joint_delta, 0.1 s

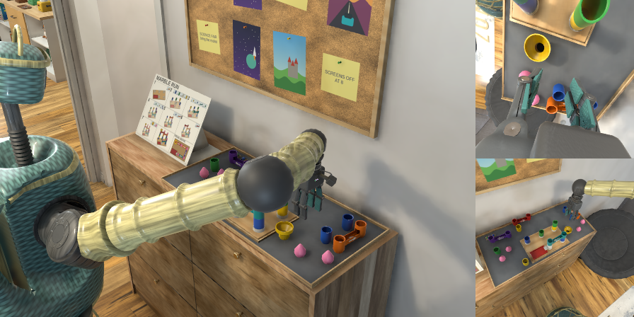R joints 137 51 35 101 -64 -71 -57, 745 -395 126, -1 1 -100, 100 -2 -1, 55. Torso joints 670. Base. Camera -244 -1204 1026, 57 66 -49, 74 -67 -3

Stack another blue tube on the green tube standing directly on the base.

R477509492463488509462500 B500500500
